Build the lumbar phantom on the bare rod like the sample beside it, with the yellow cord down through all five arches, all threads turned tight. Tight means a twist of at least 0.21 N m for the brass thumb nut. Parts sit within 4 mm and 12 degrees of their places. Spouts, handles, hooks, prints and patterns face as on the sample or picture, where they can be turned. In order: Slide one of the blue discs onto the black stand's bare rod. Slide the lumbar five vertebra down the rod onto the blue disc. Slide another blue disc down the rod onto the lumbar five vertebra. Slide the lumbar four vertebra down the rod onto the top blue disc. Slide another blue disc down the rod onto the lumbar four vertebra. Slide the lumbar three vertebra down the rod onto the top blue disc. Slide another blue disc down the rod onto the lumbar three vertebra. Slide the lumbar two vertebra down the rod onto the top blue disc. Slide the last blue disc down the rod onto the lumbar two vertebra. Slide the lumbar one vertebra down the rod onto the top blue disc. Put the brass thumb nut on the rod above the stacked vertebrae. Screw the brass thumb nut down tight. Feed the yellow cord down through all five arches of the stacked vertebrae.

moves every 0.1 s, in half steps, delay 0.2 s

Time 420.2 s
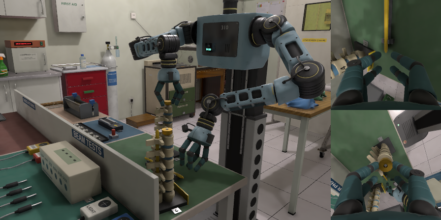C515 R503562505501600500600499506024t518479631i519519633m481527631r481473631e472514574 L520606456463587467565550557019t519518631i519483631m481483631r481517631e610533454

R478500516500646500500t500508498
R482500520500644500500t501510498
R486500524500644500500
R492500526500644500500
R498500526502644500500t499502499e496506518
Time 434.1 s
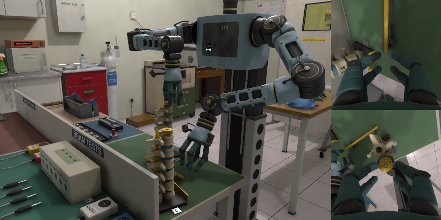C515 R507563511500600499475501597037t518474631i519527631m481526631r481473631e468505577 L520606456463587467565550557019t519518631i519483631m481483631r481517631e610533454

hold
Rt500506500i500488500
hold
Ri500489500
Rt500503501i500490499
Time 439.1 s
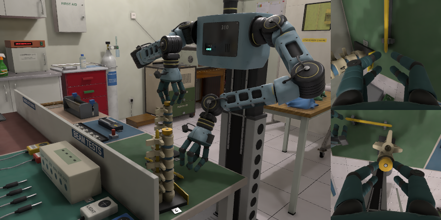C515 R505563513500600500424500565025t519479632i519520633m481526631r481473631e473524580 L520607456462587468565550557019t519518631i519483631m481483631r481517631e610533454

Ri500508498m500501500r500500499 L498508498
Ri500504498m500497500r500504500 L496508498
R500500504500492500500t500500499i500500498 L496508498
R494500508500452500500i500498499 L496508498
R488500510500404500500r500501500e484476512 L496508500
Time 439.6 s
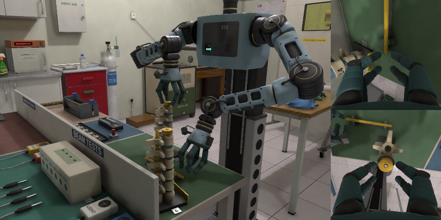C515 R505563513500600500424500565040t519473632i519529632m481529631r481471631e473524580 L520609455463587467566550557019t519518631i519483631m481483631r481517631e609534454

R480498510500368500500e480468514 L496508498
R478498508500354500500e482466512 L498510498
R476498502500350500500 L498510498
R478500496500350500500 L498508498
R480500492500350500500 L496508498
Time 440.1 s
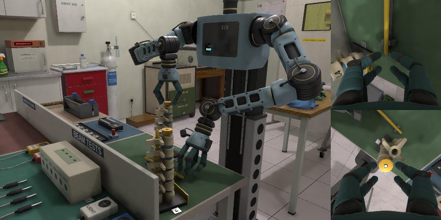C515 R503563514500600500400500506038t519474631i519527631m481527631r481473631e470520582 L518611454463587467565550557019t519518631i519483631m481483631r481517631e608535455

R484500488500350500500 L496508498
R486498484500350500500 L496508498
R492498480500350500500e498474482 L498508498498500502500
R496498478500350500500 L500506498
R500498478500350500500 L500504500
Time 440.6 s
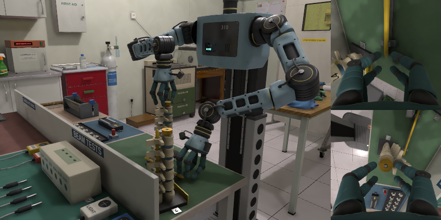C515 R498564512500600500449500414038t519474631i519527631m481527631r481473631e469515582 L518613454463587468565550557019t519518631i519483631m481483631r481517631e607535455

R506498480500350500500 L500502500500500500500
R510498482500348500500 L498502500
R516500484500348500500 L498502500
R520500488500350500500e504482480
R522498492498350500500 L500502502
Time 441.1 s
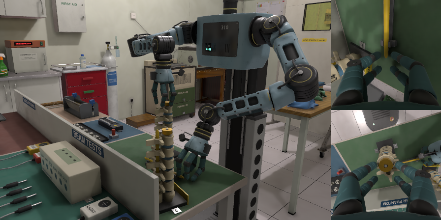C515 R498563507500600500553500415038t519474631i519527631m481527631r481473631e469511578 L517614453462586467565550557019t519518631i519483631m481483631r481517631e606536456

R524498496498350500500 L500502502
R526498502500350500500 L500502502
R524500508500350500500 L500502500
R522500512500350500500 L500502500
R520500516500350500500e496488504 L498502500
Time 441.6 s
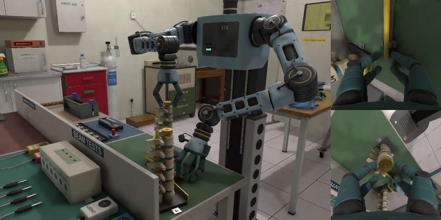C515 R503563505500600500600500510038t519474631i519527631m481527631r481473631e470508574 L517615453462586467565550557019t519518631i519483631m481483631r481517631e606536456

R516498520500350500500e494486508 L498502502
R512498524500350500500e492484512
R506498526500350500500e492488514 L500502502
R504500526500358500500e490488518
R500500518500398500500 L500502500
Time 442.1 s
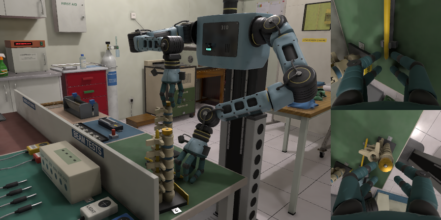C515 R507563508500600500537500593038t519474631i519527631m481527631r481473631e470506575 L517616453462586467565550557019t519518631i519483631m481483631r481517631e606537456

R500498510500446500500
hold
hold
R502500502500500500500
hold
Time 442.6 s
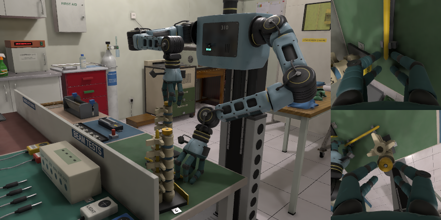C515 R507563511500600500471500596038t519474631i519527631m481527631r481473631e468504577 L516616452462586467565550557019t519518631i519483631m481483631r481517631e605537456

Rt500507500i500489500
hold
Ri500489500
Ri500490499
Rt499503500i500488499
R500500502t499505500i500487498
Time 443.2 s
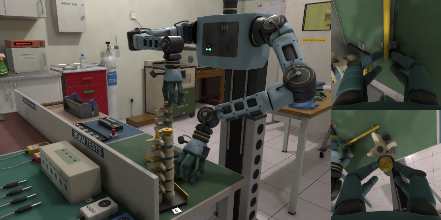C515 R507563511500600500471500596025t519479631i519520632m481527631r481473631e468504577 L516616452462586467565550557019t519518631i519483631m481483631r481517631e605537456

Rt499507500
Rt500508499
Rt500510498
Rt501511496
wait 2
R502500496500548500500
R502500488500598500500
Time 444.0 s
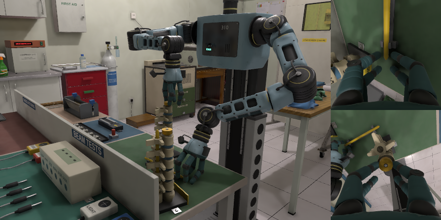C515 R507563511500600500471500596023t519480632i519520634m481527631r481473631e468504577 L516616452462586467565550557019t519518631i519483631m481483631r481517631e605537456

R498500482500636500500
R494500480498648500500
R490500482498650500500e506510490
R486502486498652500500e504508494
R482500490498650500500e502506498 L500498504
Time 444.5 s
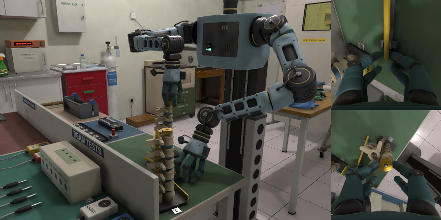C515 R507563507500600500544500590023t519480632i519520634m481527631r481473631e470506575 L516616452462586467565550557019t519518631i519483631m481483631r481517631e605537456

R478500494500650500500e502510500
R478500500500650500500e500512506
R476502504500652500500e498516512
R478502510498652500500e496514516
R480500516500650500500
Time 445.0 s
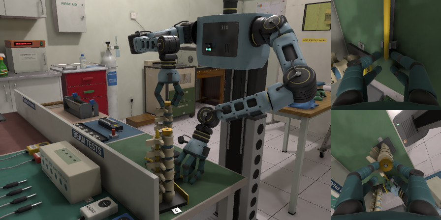C515 R502563505500600500600500501023t519480632i519520634m481527631r481473631e470508574 L516616452462586467565550557019t519518631i519483631m481483631r481517631e605537456

R484500520500650500500
R486500522500650500500
R492500526500650500500
R496500528500650500500e496516522
R502502528500650500500e496514520
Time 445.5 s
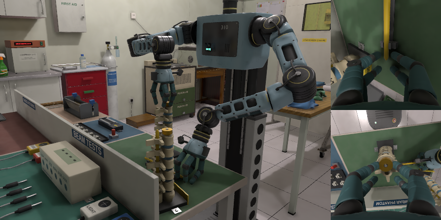C515 R498563507501600500546500411023t519480632i519520634m481527631r481473631e469511578 L516616452462587467565550557019t519518631i519483631m481483631r481517631e605537456

R508502526502650500500
R512500524502650500500
R516500522502650500500
R520500518500650500500
R524500514500652500500
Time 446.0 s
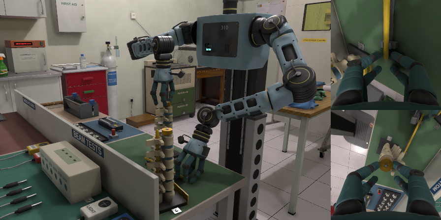C515 R498563512500600500442500419023t519481631i519520634m481527631r481473631e469515582 L516616453462586467565550557019t519518631i519483631m481483631r481517631e605537456

R524502508500652500500e510524496
R526502504500650498500e512522490
R524500498500650498500
R522500494500642498500
R516500494500602498500
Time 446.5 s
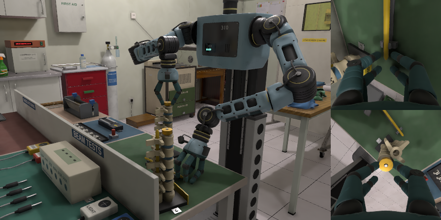C515 R503564514500600500401500515023t519481631i519520634m481527631r481473631e470520583 L516616453462586467565550557019t519518631i519483631m481483631r481517631e605537456

R508500498500554500500
R502500502500518500500
hold
hold
Rt499500500i500490498
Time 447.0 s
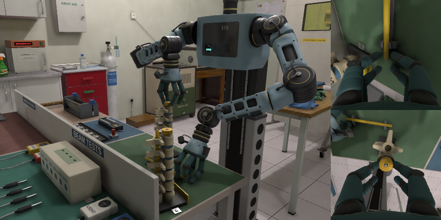C515 R506564513500600500424500565023t519481631i519520634m481527631r481473631e473524581 L516616452462586467565550557019t519518631i519483631m481483631r481517631e605537456

R500500504500492500500t499500500i500497499
R494500506500452500500t500499500i500501500m500501500r500499500
R488502510500404500500t501498500i500504500m500504500r500496500
R482500510500368500500t501496500i500506500m500506500r500494500
R478500506500354500500t500494499i500511498m500503500r500497500e482468514
R476498502500350500500t500496499i500506498m500498500r500502500e484466510
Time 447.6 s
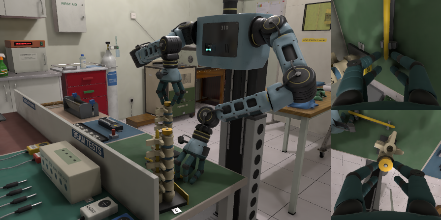C515 R505564514500600500412500547028t519478632i519522634m481528631r481472631e472523581 L516616452462586467565550557019t519518631i519483631m481483631r481517631e605537456

R476498496500350500500i500502498m500496500r500504500e488468504
R480498492500350500500i500498499e492472498
R484500488500350500500i500498499
R486498484500350500500
R492500480500350500500t500501500
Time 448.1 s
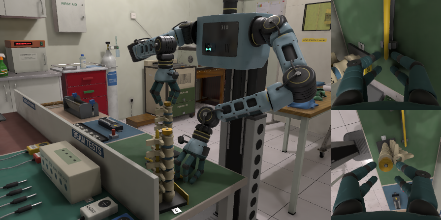C515 R500564513500600500417500444040t519473631i519528632m481528631r481472631e469517583 L516616452462586467565550557019t519518631i519483631m481483631r481517631e605537456

R496498478500350500500
R502500478500350500500
R506498480500350500500e502478478
R510498482498348500500e504480476
R514498484498348500500e504480478
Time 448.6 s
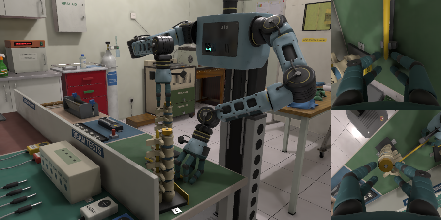C515 R498564509500600500512500401037t519473631i519527631m481527631r481473631e469513580 L516616452462586467565550557019t519518631i519483631m481483631r481517631e605537456

R520498488498350500500e506486478
R522498492500350500500e506488480
R524500496500350500500e504486484
R524500502500350500500
R524500506498350500500
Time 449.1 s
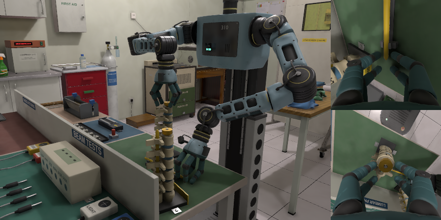C515 R501564505500600500594500466037t519474631i519527631m481527631r481473631e470509575 L516616452462586467565550557019t519518631i519483631m481483631r481517631e605537456

R522498512498350500500
R520498516500350500500
R516498522500350502500
R512498524500350500500e494484508
R508500526500350500500
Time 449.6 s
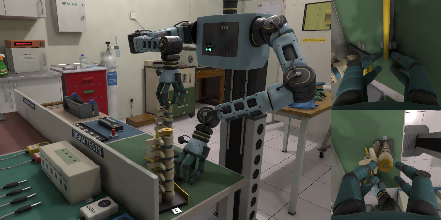C515 R506564506500600500573500569037t519474631i519527631m481527631r481473631e470507574 L516616452462586467565550557019t519518631i519483631m481483631r481517631e605537456

R504500526500358500500
R500500518500398500500
R500498512500446500500
R500500504500482500500
hold
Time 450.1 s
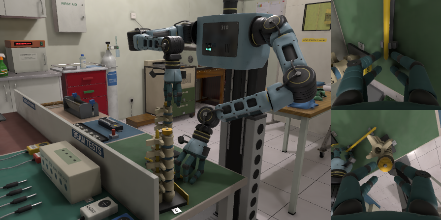C515 R507564511500600500478500598037t519474631i519527631m481527631r481473631e469504577 L516616452462586467565550557019t519518631i519483631m481483631r481517631e605537456

R500500502
hold
Rt500511500i500488500m500489500r500512500
hold
Rt500502499i500496499m500496499r500505499
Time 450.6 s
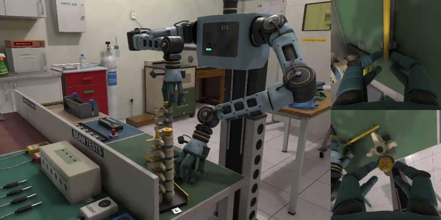C515 R507564511500600500471500596037t519474631i519527631m481527631r481473631e468504577 L516616452462586467565550557019t519518631i519483631m481483631r481517631e605537456

Rt500510495i500484493m500485494r500516493
Rt500521490i500468483m500471485r500529484
Rt500528486i500460475m500464477r500536476
R502498500500520500500i500462476m500475483r500524483
R502496494500558500500t499529486i500460475m500475483r500524484
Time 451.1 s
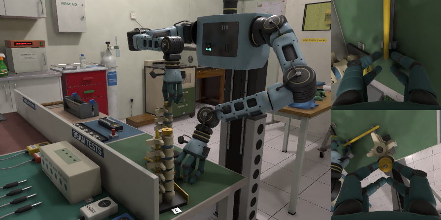C515 R507564511500600500471500596022t519480630i519519630m481506625r481495625e468504577 L516616452462586467565550557019t519518631i519483631m481483631r481517631e605537456

R502496488498594500500i500460474
R500496484498614500500t500529486
R498496484498620500500e506504488
R494496486500620500500
R490496488500620500500
